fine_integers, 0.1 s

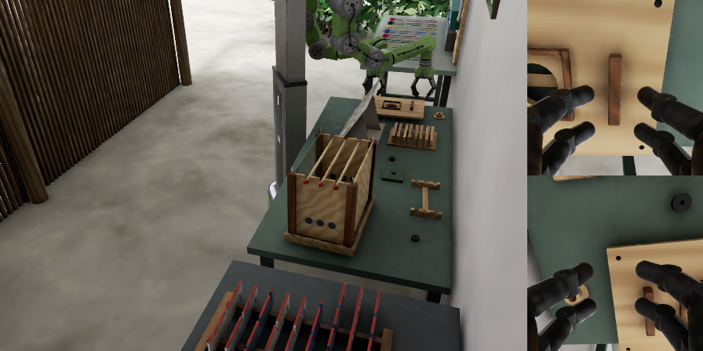R 540 -139 153, 3 -6 -100, -83 56 -6, 35, tips 18 -26 146, 18 26 147, -18 26 147, -18 -26 147. L 371 76 104, 0 0 -100, -87 49 0, 36, tips 18 26 147, 18 -26 147, -18 -26 147, -18 26 147. Base. Camera -636 -2135 1085, 14 83 -54, 98 -19 -4
54006,-13943,15269,14720,-27727,1042,3540,1814,-2574,14639,1842,2565,14665,-1842,2569,14672,-1842,-2590,14660,37090,7588,10406,15909,-27078,-71,3636,1838,2644,14724,1842,-2592,14682,-1842,-2617,14700,-1842,2592,14696,0,0,0

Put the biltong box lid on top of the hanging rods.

54804,-8819,12993,15217,-27496,603,3586,1817,-2592,14642,1842,2598,14672,-1842,2561,14681,-1842,-2568,14685,37108,7564,10396,15899,-27076,-69,3620,1838,2650,14722,1842,-2566,14674,-1842,-2627,14695,-1842,2601,14690,-9,-16,0
